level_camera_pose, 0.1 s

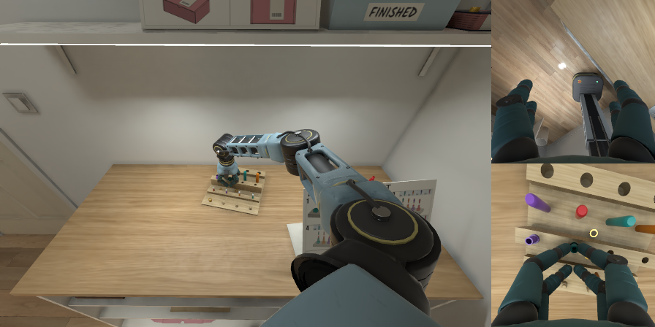R -72 619 583, 0 99 14, 100 0 -2, 8, tips 19 -10 132, 19 14 132, -19 8 131, -19 -9 131. L -475 296 79, 0 100 0, 70 0 72, 112, tips 19 66 131, 19 -66 131, -19 -66 131, -19 66 131. Base. Head -46 41. Camera 682, 0 66 75, 100 0 0
R482655396500599514600500498008t500500500i500500500m500500500r500500500 L381574270500600500570500572112t500500500i500500500m500500500r500500500 B500500500 E500500

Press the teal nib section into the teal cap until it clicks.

R482655396500599514600500498007t500501499i500500499m500496500r500503500
